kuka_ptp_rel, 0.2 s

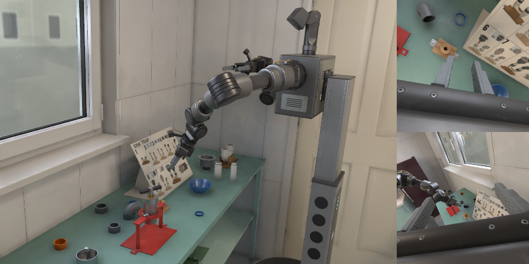R joints 52 25 -21 140 -65 -18 -75, 446 -17 610, 34 94 -7, 93 -35 -9, 110. L joints 81 77 -118 113 -30 -33 -43, 466 502 215, 50 9 -86, 41 -90 14, 34. Torso joints 899. Camera -394 1822 779, 47 -84 -25, -87 -50 5

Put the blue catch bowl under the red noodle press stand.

R: PTP_REL {A1 -0.19, A2 0.00, A3 0.04, A4 -0.07, A5 0.06, A6 0.03, A7 -0.24}
L: PTP_REL {A1 -3.96, A2 -3.54, A3 -4.73, A4 2.50, A5 16.22, A6 -5.71, A7 -10.47}
